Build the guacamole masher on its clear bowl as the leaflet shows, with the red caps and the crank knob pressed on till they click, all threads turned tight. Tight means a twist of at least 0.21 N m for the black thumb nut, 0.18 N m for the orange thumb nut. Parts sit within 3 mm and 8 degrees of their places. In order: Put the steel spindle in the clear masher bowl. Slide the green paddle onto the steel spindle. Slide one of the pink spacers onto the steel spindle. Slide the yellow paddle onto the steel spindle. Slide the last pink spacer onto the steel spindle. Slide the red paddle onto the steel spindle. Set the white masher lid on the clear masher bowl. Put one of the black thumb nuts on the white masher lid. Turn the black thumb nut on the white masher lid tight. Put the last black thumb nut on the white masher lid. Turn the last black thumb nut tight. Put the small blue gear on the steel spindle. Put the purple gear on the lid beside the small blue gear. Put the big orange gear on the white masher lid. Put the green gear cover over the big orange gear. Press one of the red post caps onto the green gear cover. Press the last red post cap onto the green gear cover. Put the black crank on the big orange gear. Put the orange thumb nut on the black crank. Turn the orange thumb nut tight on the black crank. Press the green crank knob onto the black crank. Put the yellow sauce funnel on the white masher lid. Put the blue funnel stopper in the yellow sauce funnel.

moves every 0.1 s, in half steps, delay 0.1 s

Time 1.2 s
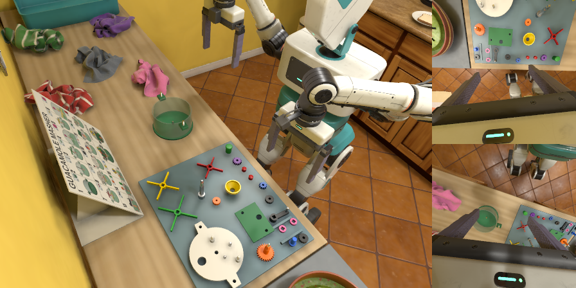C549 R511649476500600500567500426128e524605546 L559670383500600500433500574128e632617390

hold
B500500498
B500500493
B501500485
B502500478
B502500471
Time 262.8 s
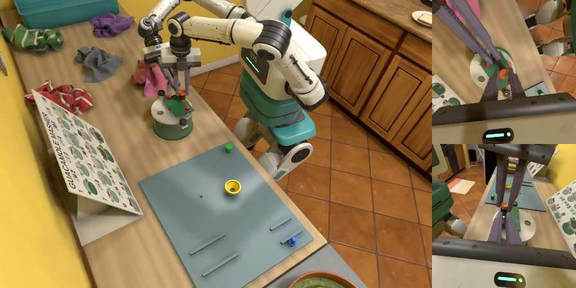C549 R472689485548543424415500447010e475647601 L478690476500600500599500516024e542610438

L500500500500536500500
L500500500500574500500
L500500500500594500500
L500500500500598500500
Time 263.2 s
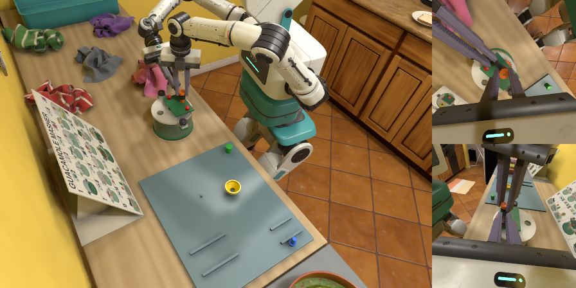C549 R472689485548543424415500447010e475647601 L478690476500600500599500487023e540612435

L500500500500598500500
L500500500500598500500
L500500500500600500500e488520480
L500500500501600498500
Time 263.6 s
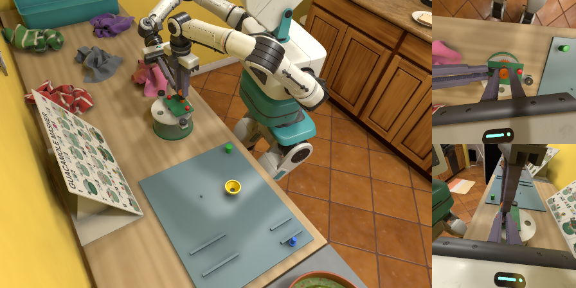C549 R472689485548543424415500447010e475647601 L478690476500600500564500423023e537618430

L500500500501598498500
L500502500500598500500
L500500500502600501500
L500500500500600500500e492520489
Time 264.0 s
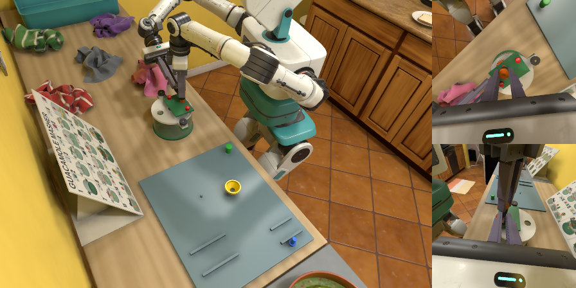C549 R472689485548543424415500447010e475647601 L478690476500600500493500400023e534623426

L500500500500598500500
L500500500500598500500
L500500500500600500500
L500502500500598500500
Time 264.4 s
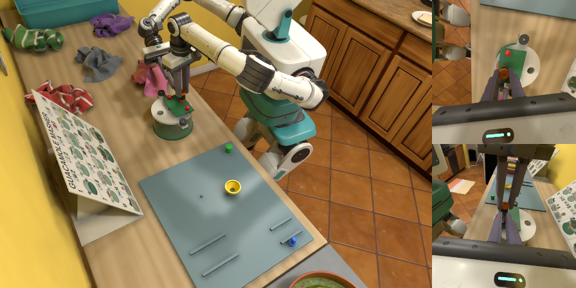C549 R472689485548543424415500447010e475647601 L478690476500600500427500432023e532628423

L500500500500582500500e493514496
L500500500500562500500
L500500500500552500500
L500500500500550500500
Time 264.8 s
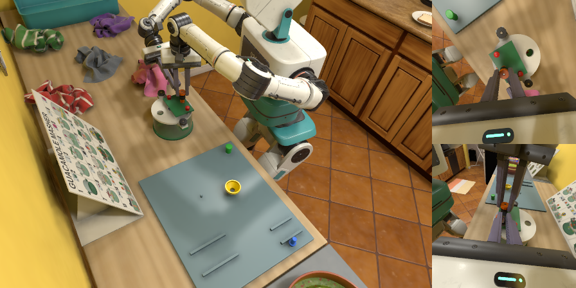C549 R473689485549543424416500446011e475647601 L478690476500600500401500487023e530632422

L500500500500550500500
L500500500500550500500
L500500500500550500500
L500500500500550500500
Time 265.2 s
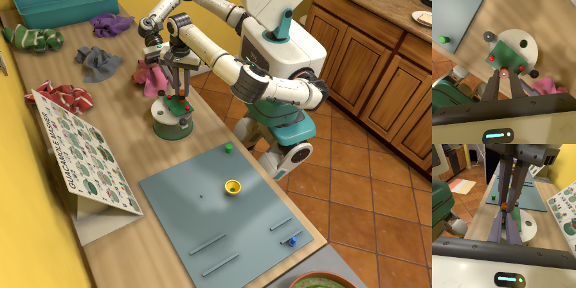C549 R473689485549543424416500446011e475647601 L478690476500600500403500524023e529634422

L502500501500534500500
hold
hold
L502500501500504500511
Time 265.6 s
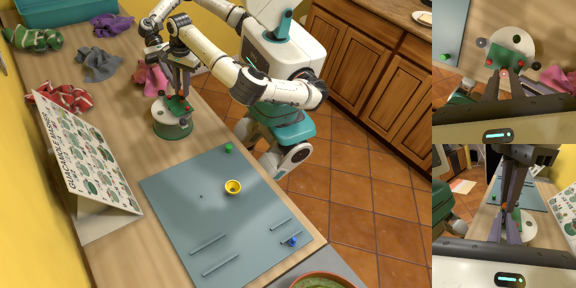C549 R473689485549543424416501446011e475647601 L478690476500600500411500546023e528636421

hold
hold
hold
hold
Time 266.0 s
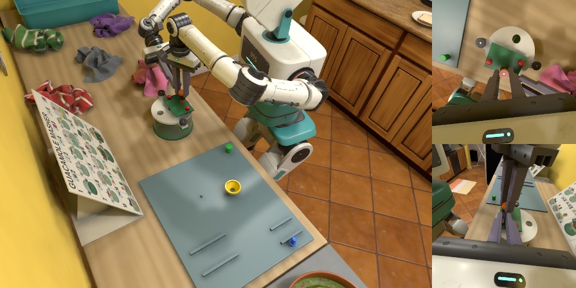C549 R473689485549543424416500446010e475647601 L478690476501600500412500547034e528636421

hold
hold
hold
R482484529500500500520 L500466500
R462466559 L505436496e516466508
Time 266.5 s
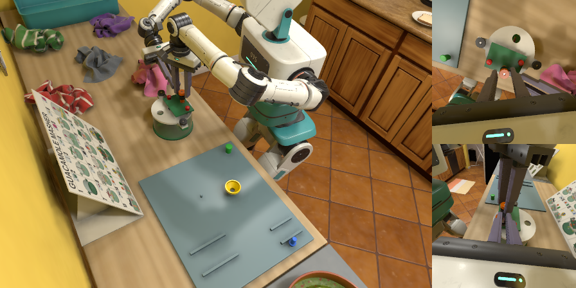C549 R472689485548543424415500447010e475647601 L478690476500600500412500547034e528636421

R451450580 L534452475
R444444588500500500500 L562490447500500500508
R443442590e520494526 L573526435
R444444588500500500500e516490517 L575550435
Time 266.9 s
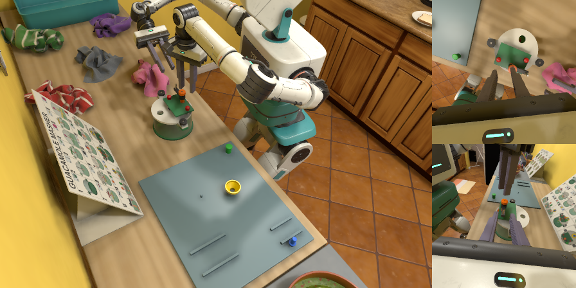C549 R462679501548543423415500447030e480647609 L485682470500600500412500547034e535631416

R454452575e509494509 L577560436
R466464556e502494501 L577562436498498499500
R481480531 L576564438
L574564437
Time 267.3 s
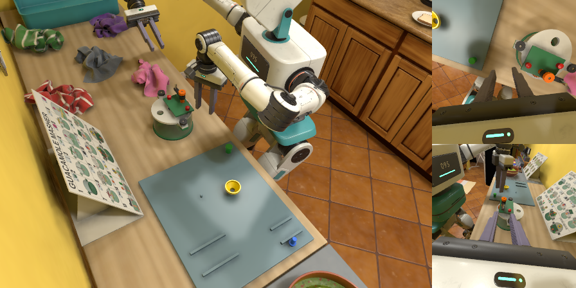C549 R452669518548542423415500447030e482646612 L502694456499600500412499547042e549638398

L574564437
L570562440
R500500500 L556556455
L536546470
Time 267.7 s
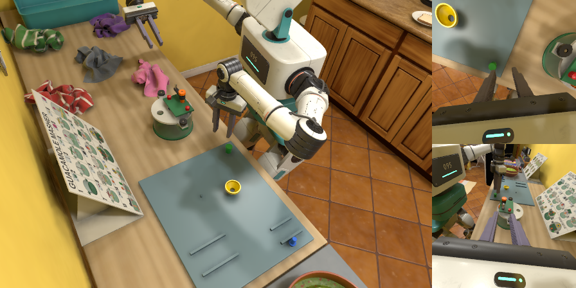C549 R451668519548543423415500447030e482646611 L518708442499600500411499547042e567649385

L517526484
L507508495
hold
hold
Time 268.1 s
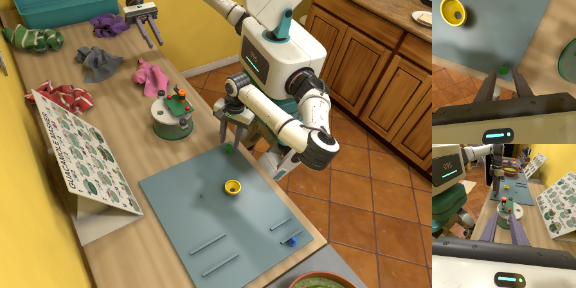C549 R451668519548543423415500447030e482646611 L523714438500600500411500547042e573653382

L499522502501500498500e501502498
L499540502
L500528500
L500508500
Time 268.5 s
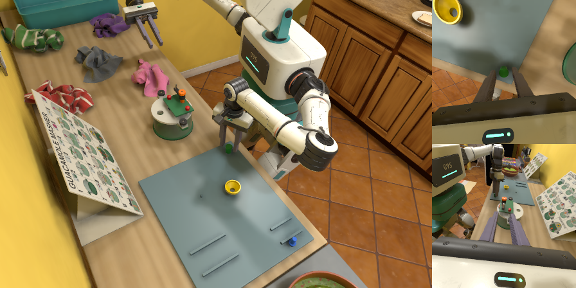C549 R451668519548543423415500447030e482646611 L523720438501600500412500547042e573654382

hold
L500500500500500500460
L500500500500500500460
L500500500500500500460
hold
L500500500500500500460
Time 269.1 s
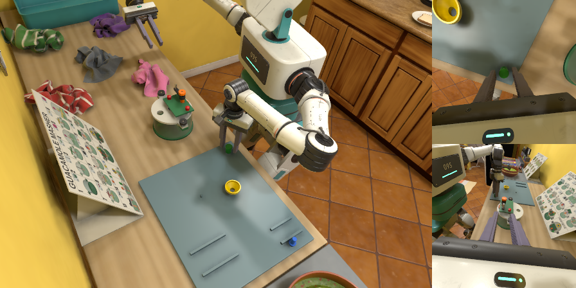C549 R451668519548543423415500447030e482646611 L523720438500600500411500547041e573655382

hold
hold
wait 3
L496462503
L490424506
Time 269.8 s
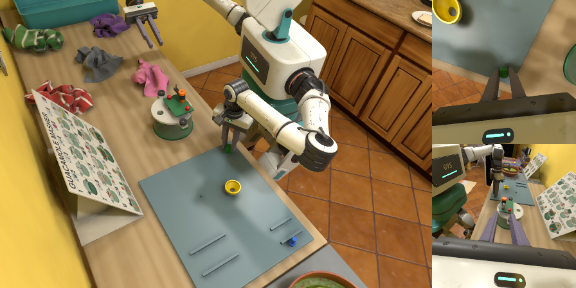C549 R451668519548543423415500447030e482646611 L523719438501600500411501547024e573655382

L471410525500498500500
L447412544500494500500e433440537
L431422558500492500500
L422432565500494500500
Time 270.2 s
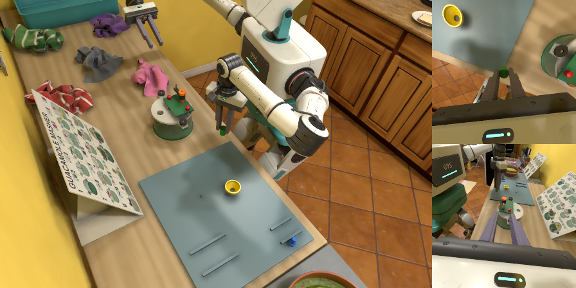C549 R451668519548543423415500447030e482646611 L514700445500600500410500544024e565645387

L419438568500494500500
L418440570501492503500
L419442568501492503500e433458580
L417440567501492503500
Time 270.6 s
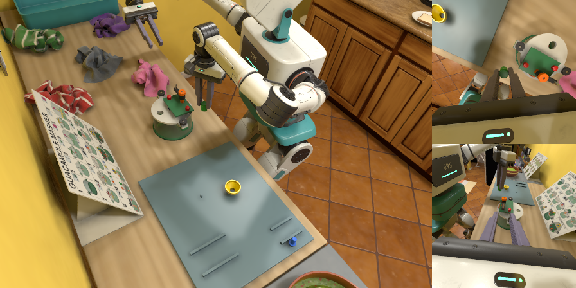C549 R451668519548543423415500447030e482646611 L497686460501600500408501539024e545635402

L416442569499492502500
L416446569499494502500
L415466571501494503500
L419490563500492504500
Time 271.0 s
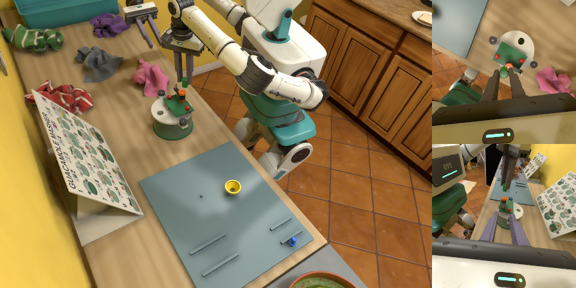C549 R451668519548543423415500447030e482646611 L479673476502600500406502534024e532628424

L448528538
L480556512
L495542497
L499514497
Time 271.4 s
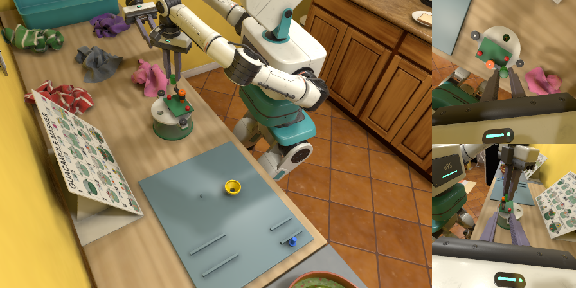C549 R451668519548543423415500447030e482646611 L470680483500600500405500531024e525630436

hold
hold
L506504514
L511510526
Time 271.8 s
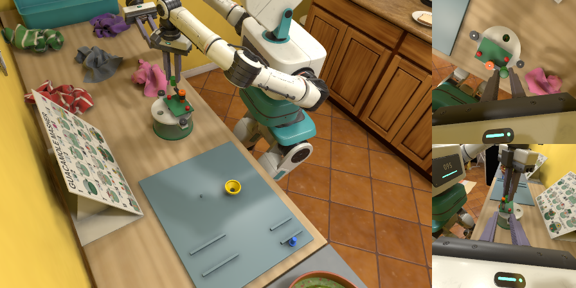C549 R451668519548543423415500447030e482646611 L470681483500600500405500531024e525631435

L508518520
L503524506
L501528498e500504491
L498526499
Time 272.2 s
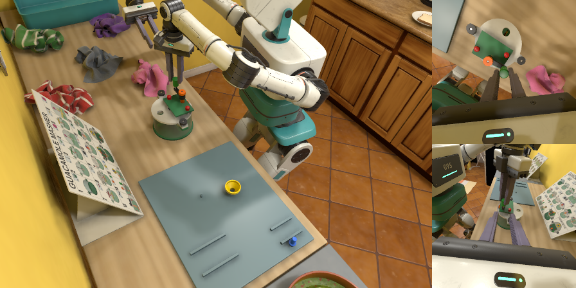C549 R451668519548543423415500447030e482646611 L472685487500600500405500531024e524632435

L500516500
L500506500
hold
hold
L500508500
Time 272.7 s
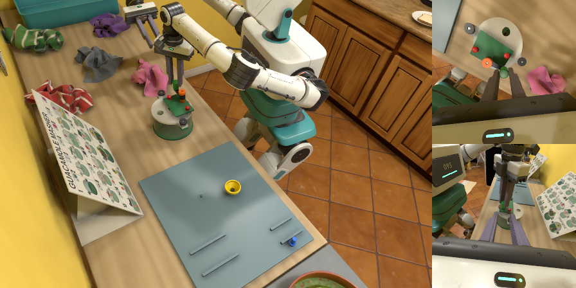C549 R451668519548543423415500447030e482646611 L471688487500600500405500531024e524633434

L500516500
L501520498
L501526498
L501532498
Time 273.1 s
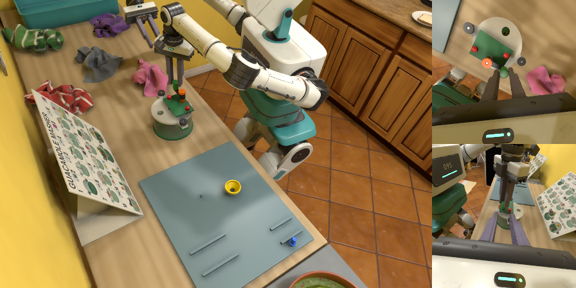C549 R451668519548543423415500447030e482646611 L471688487499600500405499531024e524633434

L502536496
L502536496
hold
hold
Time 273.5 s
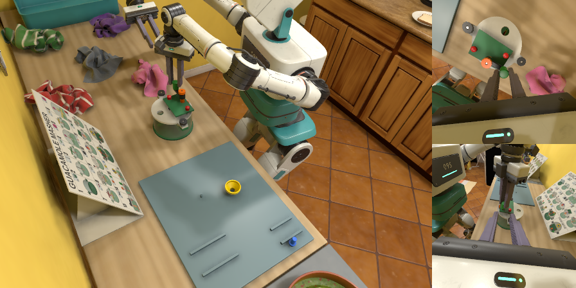C549 R452668519548543423415500447030e482646611 L471689487498600500405498531024e524633434

L503518495
L503504495500500496512
L503502495
L502502496
hold
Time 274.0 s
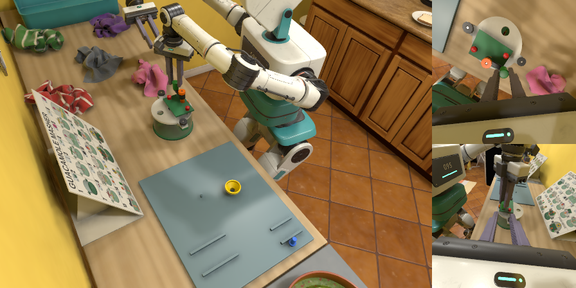C549 R451668519548542423415500447030e482646611 L471688487499600501405499531024e524633434

hold
hold
hold
L500462500
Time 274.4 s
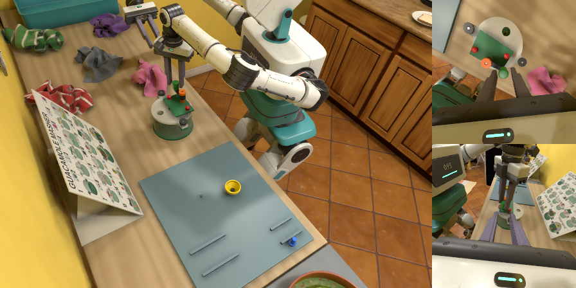C549 R451668519548543423415500447030e482646611 L471689487500600501405500531036e524633434

L504426493
L524432463
L545464429500500500532
L554500406
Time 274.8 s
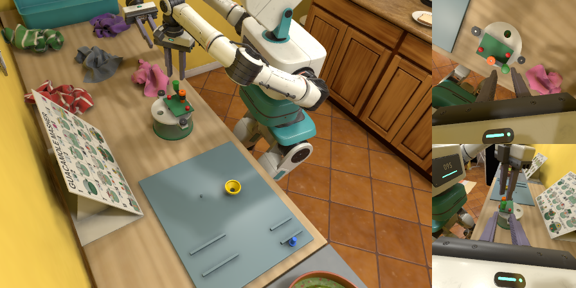C549 R451668520548542423415500447030e482646611 L473677484500600500405500531036e526629433

L557530401e554512397
L558544399
L560546400
L560544400
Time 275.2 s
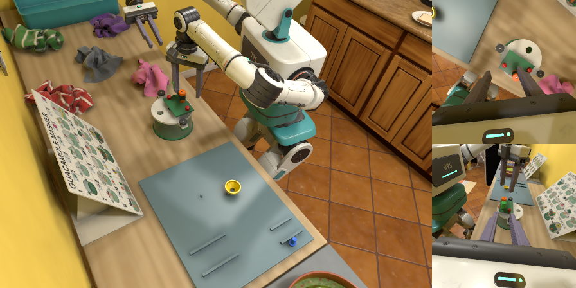C549 R451668519548542423415500447030e482646611 L486681462499600501405499531068e539631411

L560544400
L560544400e581536432
L559546402e585536441
L557544401e588540449
